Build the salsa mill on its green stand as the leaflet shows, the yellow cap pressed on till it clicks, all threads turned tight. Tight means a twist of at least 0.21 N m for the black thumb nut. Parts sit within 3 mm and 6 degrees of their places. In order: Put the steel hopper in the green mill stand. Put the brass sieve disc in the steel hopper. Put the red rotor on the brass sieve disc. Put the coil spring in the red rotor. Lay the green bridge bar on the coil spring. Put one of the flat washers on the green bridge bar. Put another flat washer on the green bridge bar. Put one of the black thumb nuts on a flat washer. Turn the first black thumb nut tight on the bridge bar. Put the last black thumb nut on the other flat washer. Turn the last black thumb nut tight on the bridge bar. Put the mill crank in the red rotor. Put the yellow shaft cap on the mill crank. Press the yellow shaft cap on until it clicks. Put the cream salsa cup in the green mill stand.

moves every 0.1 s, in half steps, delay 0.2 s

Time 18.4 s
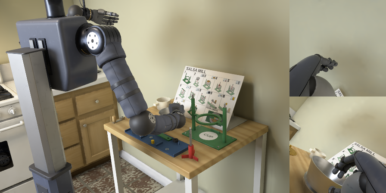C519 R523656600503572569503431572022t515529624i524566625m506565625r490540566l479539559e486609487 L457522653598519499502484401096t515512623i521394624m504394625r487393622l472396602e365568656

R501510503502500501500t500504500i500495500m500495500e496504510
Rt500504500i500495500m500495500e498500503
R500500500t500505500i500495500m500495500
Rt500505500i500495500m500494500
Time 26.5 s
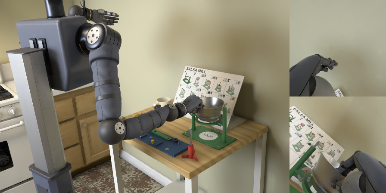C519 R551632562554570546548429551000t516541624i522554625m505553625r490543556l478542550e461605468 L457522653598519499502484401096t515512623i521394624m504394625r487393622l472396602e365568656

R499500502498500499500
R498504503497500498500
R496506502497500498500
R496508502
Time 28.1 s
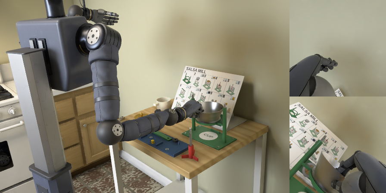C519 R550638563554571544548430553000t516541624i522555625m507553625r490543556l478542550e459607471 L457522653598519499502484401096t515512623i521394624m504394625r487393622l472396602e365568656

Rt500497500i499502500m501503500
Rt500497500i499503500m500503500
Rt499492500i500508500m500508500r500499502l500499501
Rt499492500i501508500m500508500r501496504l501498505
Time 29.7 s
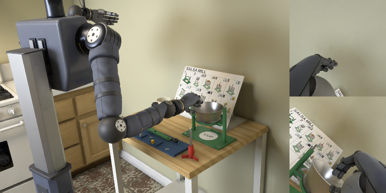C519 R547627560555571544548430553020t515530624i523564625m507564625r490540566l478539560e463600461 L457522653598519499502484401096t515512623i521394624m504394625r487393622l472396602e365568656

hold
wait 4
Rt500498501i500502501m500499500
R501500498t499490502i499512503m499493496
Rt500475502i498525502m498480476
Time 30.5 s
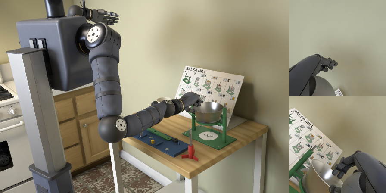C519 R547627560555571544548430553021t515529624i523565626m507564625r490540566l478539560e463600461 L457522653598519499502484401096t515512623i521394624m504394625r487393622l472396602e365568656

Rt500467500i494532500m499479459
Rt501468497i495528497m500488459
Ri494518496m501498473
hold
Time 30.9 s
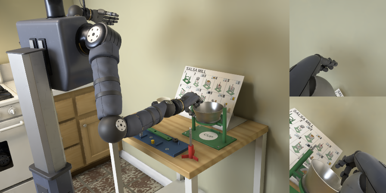C519 R548627560555571544548430553063t515494625i518600626m505543582r490540566l478539560e463600461 L457522653598519499502484401096t515512623i521394624m504394625r487393622l472396602e365568656

Rt500496499m501501495
hold
Rm500500499
R492502509499498502500t500512501i500493501
R480504528495492504500i500488501
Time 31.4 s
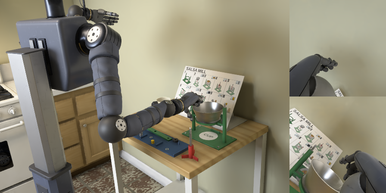C519 R548627560555571544548430553072t515488623i515605624m506544574r490540566l478539560e463600461 L457522653598519499502484401096t515512623i521394624m504394625r487393622l472396602e365568656

R466506552490486505500t500513501i500488501
R453510572485480505500t500512500i500492499
R443514585482476506500t500513500i500491499
R438516589480476506500t500512500i500488500
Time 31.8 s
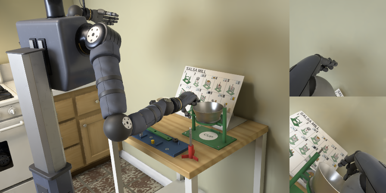C519 R540629570548576544544436562050t515502624i515591625m506543574r490540566l478539560e475597461 L457522653598519499502484401096t515512623i521394624m504394625r487393622l472396602e365568656

R438516589480476506500t500512500i500487500
R438516589478474505500t500502500i500497500e595492563
R437516588479472504500t501512499i501489499m500500498r500500498l501501499e583496575
R437516588479472504500t500502500i500496500m500500501r499500500l501500500
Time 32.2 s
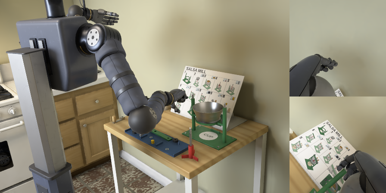C519 R526633590537584539534448579030t515516624i515579625m506543574r490540566l478539560e495596471 L457522653598519499503484401096t515512623i521394624m504394625r487393622l472396602e365568656

R438518589480474502500t500502500m500500501r500500501
R437518590479474499500t500507499i500492499m501500500r499500500l500500499
R434520591479472499500t499499500i499500500m500501500r500500501l500500501
R434520591479472499500t500499500m500501500l500500501
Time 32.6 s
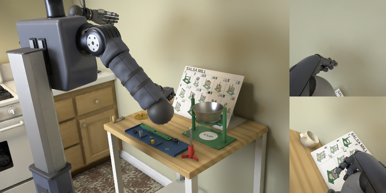C519 R513638609530590532517462591023t515520624i516573625m506543574r490540566l479539559e506599491 L457522653598519499503484401096t515512623i521394624m504394625r487393622l472396602e365568656

R437520590479472496500m500500501l500500501
R437522590480472495500
R437524588481472493500i500501500
R437526588482472491500
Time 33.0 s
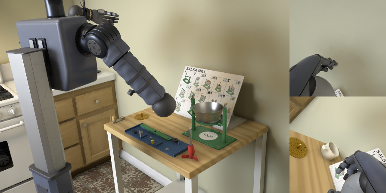C519 R500642626527593524499476597025t515520624i515574625m506544575r490540566l479539560e508601516 L457522653598519500503484401096t515512623i521394624m504394625r487393622l472396602e365568656

R438528586484472492500e482484613
R442532579484474492500
R451534568486478492500
R461536551488480493500
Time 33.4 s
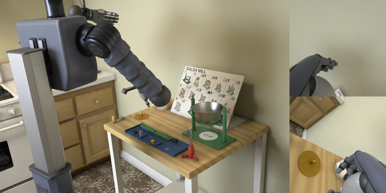C519 R485649647529594515475492596025t515519624i515575625m507544575r490540566l479539560e504598541 L457522653598519500503484401096t515512623i521394624m504394625r487393622l472396602e365568656

R473536533491486495500
R486530515497492498500
R496520502
R500508500
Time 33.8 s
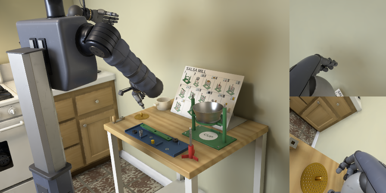C519 R479657655532594512464500593025t515519624i515575625m507544575r490540566l479539560e497596552 L457522653598519499502484401096t515512623i521394624m504394625r487393622l472396602e365568656

hold
hold
hold
R500516500t500505500i500496500
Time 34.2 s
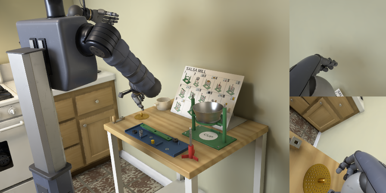C519 R479658655532594512464500593025t515519624i515575625m507544575r490540566l479539560e497596552 L457522653598519499502484401096t515512623i521394624m504394625r487393622l472396602e365568656

R500534500
R498542499i500496500
R498538499t500504500i500496500
R498528499t500503500i500496500
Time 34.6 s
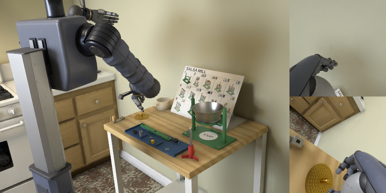C519 R479663655532594512464500593019t515523624i515571625m507544575r490540566l479539560e494597553 L457522653598519499502484401096t515512623i521394624m504394625r487393622l472396602e365568656

R500518500t500503500i500496500
R500508500t500504500i500496500
Ri500496500
R500500500t500504500i500496500
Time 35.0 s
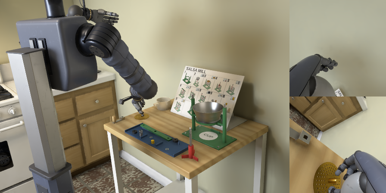C519 R479669655532594512464500593013t515527624i515567625m507544575r490540566l479539560e492598554 L457522653598519499502484401096t515512623i521394624m504394625r487393622l472396602e365568656

Rt499504500i500495500
Ri500495500
Rt500504500i501495500
Rt500504500i501495500
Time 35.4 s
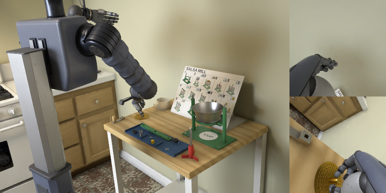C519 R479669655532594512464500593006t515532624i515561625m507544575r490540566l479539560e492598554 L457522653598519499502484401096t515512623i521394624m504394625r487393622l472396602e365568656

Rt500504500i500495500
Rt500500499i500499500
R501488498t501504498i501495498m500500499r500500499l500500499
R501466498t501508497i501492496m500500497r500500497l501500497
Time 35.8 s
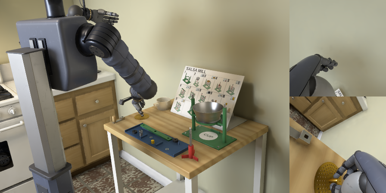C519 R479669655532594512464500593002t515534625i516558626m507544575r490540566l479539560e492598554 L457522653598519499502484401096t515512623i521394624m504394625r487393622l472396602e365568656

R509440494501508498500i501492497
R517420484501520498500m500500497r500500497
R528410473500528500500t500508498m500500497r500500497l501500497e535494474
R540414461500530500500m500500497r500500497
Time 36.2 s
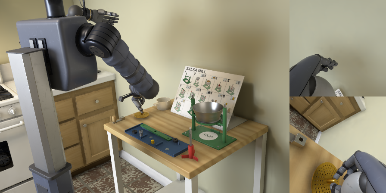C519 R481657653533594511470499595000t516539622i517552623m507544572r490540563l479539557e496598550 L457522653598519499502484401096t515512623i521394624m504394625r487393622l472396602e365568656

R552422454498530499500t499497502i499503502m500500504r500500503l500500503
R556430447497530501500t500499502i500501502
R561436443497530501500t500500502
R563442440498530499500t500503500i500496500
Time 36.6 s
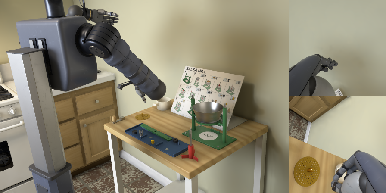C519 R491639643534594503492499600000t515538624i516554625m507543573r490540564l479539558e505596543 L457522653598519499502484401096t515512623i521394624m504394625r487393622l472396602e365568656

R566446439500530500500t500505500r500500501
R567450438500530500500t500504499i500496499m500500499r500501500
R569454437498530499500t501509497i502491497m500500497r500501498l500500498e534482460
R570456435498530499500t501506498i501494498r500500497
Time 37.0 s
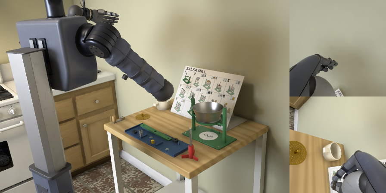C519 R505627630534594496515499599000t515540625i516552626m507544575r490540566l479539560e511594533 L457522653598519499502484401096t515512623i521394624m504394625r487393622l472396602e365568656

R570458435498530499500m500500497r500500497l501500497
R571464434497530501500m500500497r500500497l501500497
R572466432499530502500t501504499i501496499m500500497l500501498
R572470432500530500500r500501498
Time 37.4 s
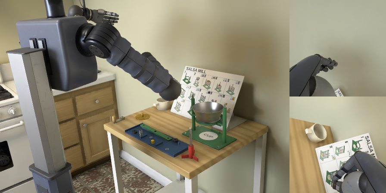C519 R518619617532594489534499594000t515541624i517552626m507544571r490540563l479539557e518590523 L457522653598519499502484401096t515512623i521394624m504394625r487393622l472396602e365568656

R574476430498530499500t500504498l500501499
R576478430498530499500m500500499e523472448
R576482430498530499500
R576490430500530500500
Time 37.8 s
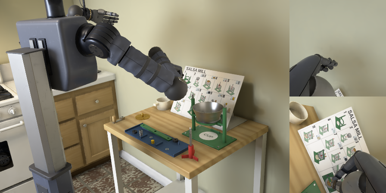C519 R537612599528594481557500582000t515540624i517551626m507544569r490541561l479540555e523586511 L457522653598519499502484401096t515512623i521394624m504394625r487393622l472396602e365568656

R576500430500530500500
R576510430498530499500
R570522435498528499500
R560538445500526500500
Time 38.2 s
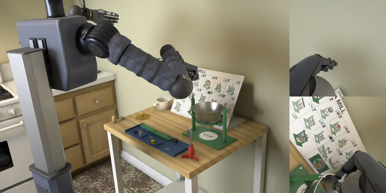C519 R553612584523594475574500567000t515540624i517551626m507544568r490541561l479540555e525581500 L457522653598519499502484401096t515512623i521394624m504394625r487393622l472396602e364568656

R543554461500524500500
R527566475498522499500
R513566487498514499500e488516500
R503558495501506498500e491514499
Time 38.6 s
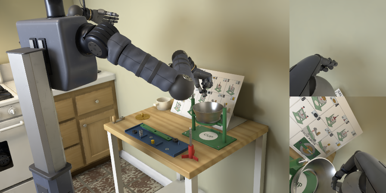C519 R563623574518594470585500552000t515540624i517551626m507544568r490541561l479540555e523582495 L457522653598519499502484401096t515512623i521394624m504394625r487393622l472396602e364568656

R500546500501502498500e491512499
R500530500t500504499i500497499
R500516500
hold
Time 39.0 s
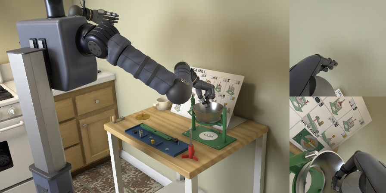C519 R564632573517594470587500549000t515540624i517551626m507544568r490541561l479540555e521585496 L457522653598519499502484401096t515512623i521394624m504394625r487393622l472396602e365568656

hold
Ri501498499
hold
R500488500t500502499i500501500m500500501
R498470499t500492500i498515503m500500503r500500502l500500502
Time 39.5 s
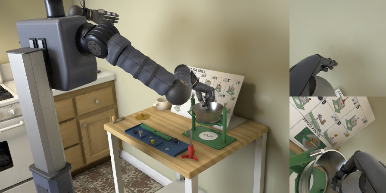C519 R564634574517594470587500549000t515539624i518550625m507544568r490541561l479540555e521585496 L457522653598519499502484401096t515512623i521394624m504394625r487393622l472396602e364568656

R489456498500496500500t500481500i498523502m500500505r500498503l500499504
R474456496500488500500t500479500i498526502m499500505r500498504
R456462499500480500500i499520499r500499503
R438470509499474502500t500493499i499508498l500500501
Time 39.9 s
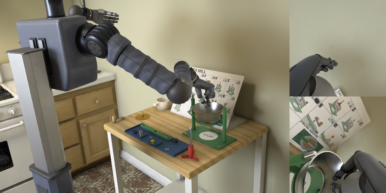C519 R561626573519594471585499553017t515524625i516568628m507544573r490540564l478539558e522582493 L457522653598519499502484401096t515512623i521394624m504394625r487393622l472396602e364568656

R424480524499468502500t500499500r500501501
R415492539500464500500
R413502550500464500500r500500501
R414508555499464502500
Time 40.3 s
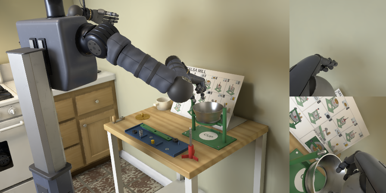C519 R548621577524594475573500569028t514517624i515576626m506544574r490540565l478539559e522582492 L457522653598519499502484401096t515512623i521394624m504394625r487393622l472396602e364568656

R418512557501464503500
R421516559502464501500e491522537
R423520560500464500500
R424522562500462500500
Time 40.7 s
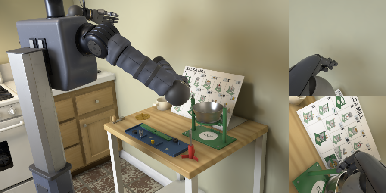C519 R530623589529594482551500586027t514518624i515576626m506544574r490540566l478539559e520588499 L457522653598519499502484401096t515512623i521394624m504394625r487393622l472396602e365568656

R428524564502462501500t501501500
R430526565502464501500
R430526565500464500500
R432528564500464500500
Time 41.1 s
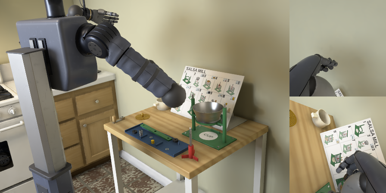C519 R512629605534594493522500598027t515518624i515576626m506544574r490540566l478539559e516593509 L457522653598519499502484401096t515512623i521394624m504394625r487393622l472396602e365568656

R436530566501462503500
R436532569501462503500
R438534570500464500500e486504557
R441536569500464500500
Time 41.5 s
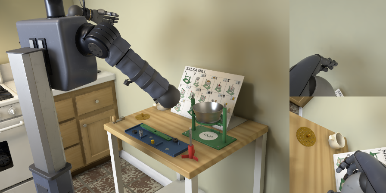C519 R499635618534594501497501600027t515519624i515576626m506544574r490540566l478539559e512596521 L457522653598519499503484401096t515512623i521394624m504394625r487393622l472396602e365568656

R444536571502462501500
R449538572502464501500
R456542572502464501500
R465544572502466501500
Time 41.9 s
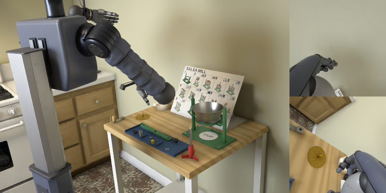C519 R485644637533594511466501594027t515519624i515576626m506544574r490540566l478539559e508596535 L457522653598519499503484401096t515512623i521394624m504394625r487393622l472396602e365568656

R479542565502470501500
R494540552499474502500
R504534535499482502500
R507526519502492501500
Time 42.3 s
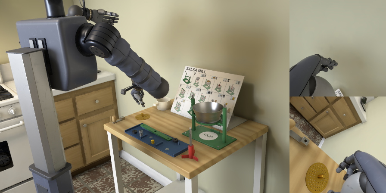C519 R479653651529594518445501584027t515519624i515576626m506544574r490540566l478539559e504593549 L457522653598519499503484401096t515512623i521394624m504394625r487393622l472396602e365568656

R504516505
R501506498502498501500
hold
hold
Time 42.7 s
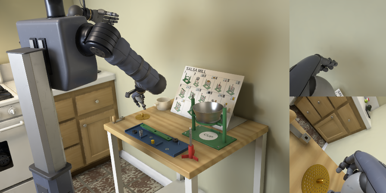C519 R480657654528594520442500582027t515519624i515576626m506544574r490540566l478539559e503592551 L457522653598519499502484401096t515512623i521394624m504394625r487393622l472396602e365568656

hold
R499520502t500505500i500495500
R500538500
R498546499i500495500
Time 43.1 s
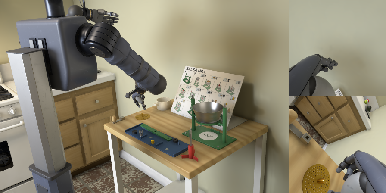C519 R480658654528594520442500581027t515519624i515576626m506544574r490540566l478539559e502593551 L457522653598519499502484401096t515512623i521394624m504394625r487393622l472396602e364568656

R500542500t500504500i500495500
R500532500t500504500i500495500
R500518500t500504500i500495500
R500508500t500505500i500495500
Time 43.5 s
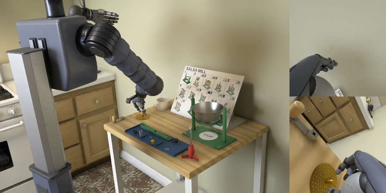C519 R480667654528594520442500581018t515524625i515570626m506544574r490540566l478539559e498594553 L457522653598519499502484401096t515512623i521394624m504394625r487393622l472396602e364568656

Rt500505500i500495500
Rt499505500i500495500
Rt499504500i500494500
Rt499505500i500494500
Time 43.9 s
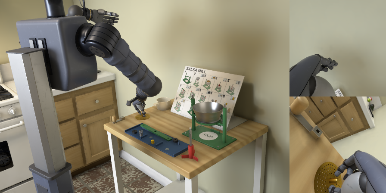C519 R480669654528594520442500581010t516530625i516564626m506544574r490540566l478539559e498595553 L457522653598519499502484401096t515512623i521394624m504394625r487393622l472396602e364568656

Rt500505500i500494500
Rt500505500i501494500
R500496500t501502499i501497499
R501476498501502498500t501506498i501493497m500500499r500501499
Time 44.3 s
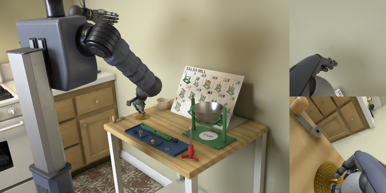C519 R480669654528594520442500581002t515534625i516558627m506544574r490540566l478539559e498595553 L457522653598519499502484401096t515512623i521394624m504394625r487393622l472396602e364568656

R502454497500506500500t501510497i502490496m501500497r500500497l501500497
R509430489500516500500i501491497
R522414480500528500500t500510497m500500497r500500497
R533410469500534500500i501490497m500500497r500500497l501500498
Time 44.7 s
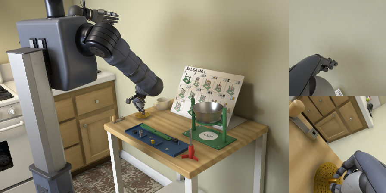C519 R481662653528594519445500583001t515535625i516557626m506544572r490540564l479539558e501595550 L457522653598519499502484401096t515512623i521394624m504394625r487393622l472396602e364568656

R542416458498534499500t501509497m500500497l500500498e536494461
R551424452498534499500m500500497r500500497l500500498
R558430449500536500500
R561438443500536500500m500500497r500500497l500501498
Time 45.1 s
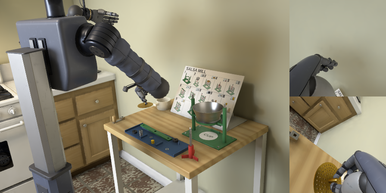C519 R490641644533594511470500595001t515535624i516557626m506544568r491540561l479540555e508594541 L457522653598519499502484401096t515512623i521394624m504394625r487393622l472396602e364568656

R562442442498536499500
R564448438498536499500
R565452437497534501500m500500497r499501498l500501498
R568454436497534501500
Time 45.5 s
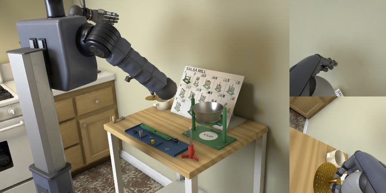C519 R504628631535594502497499600001t515535624i516557626m506544566r491540558l479541553e514592531 L457522653598519499502484401096t515512623i521394624m504394625r487393622l472396602e365568656

R568458436500536500500
R570462435500536500500i501491497m500501499r500502499e525480456
R571464434498534499500e526476457
R571466434498534499500e522476457
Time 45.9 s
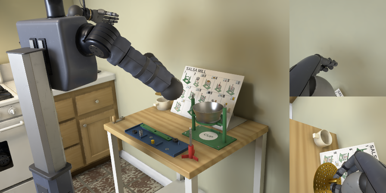C519 R517620618534594494520499598001t515535624i516557626m507544563r490541556l478541551e520589520 L457522653598519499502484401096t515512623i521394624m504394625r487393622l472396602e365568656

R571472434497536501500e518480455
R572476432499536502500e517478454
R574480430500536500500
R576486430498534499500
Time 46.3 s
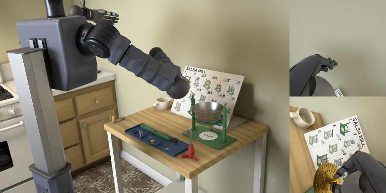C519 R533613603530594484545500589001t515535624i516557626m507545563r490542556l478541551e524584510 L457522653598519499502484401096t515512623i521394624m504394625r487393622l472396602e364568656

R575494429498534499500
R575504431500536500500
R572516432500536500500
R562530442498532499500
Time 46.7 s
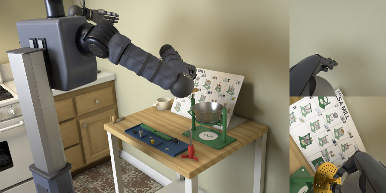C519 R552611585524594476570500572001t515535624i516557626m507545563r490542556l478541551e526580500 L457522653598519499502484401096t515512623i521394624m504394625r487393622l472396602e364568656

R549544455498528499500
R535560470498526499500
R520568482501522498500e489518503
R507562493501514498500
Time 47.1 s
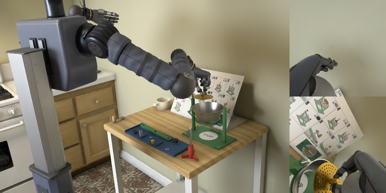C519 R563621575518594471584501554001t515535624i516557626m507545563r490542556l478541551e524580495 L457522653598519499502484401096t515512623i521394624m504394625r487393622l472396602e364568656

R501552498
R498536499
R498520499
R497510501
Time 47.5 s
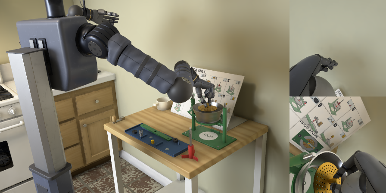C519 R564632573517594470587500549001t515535624i516557626m507545563r490542556l478541551e522584496 L457522653598519499502484401096t515512623i521394624m504394625r487393622l472396602e365568656

hold
hold
hold
R500498500
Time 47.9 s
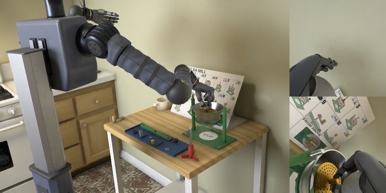C519 R564634574517594470587500549001t515535624i516557626m507545563r490542556l478541551e522584496 L457522653598519499502484401096t515512623i521394624m504394625r487393622l472396602e365568656

R500500500
R501512498504500498500
R502526497509500496500
R502536497508500495500
R500538496505500496500
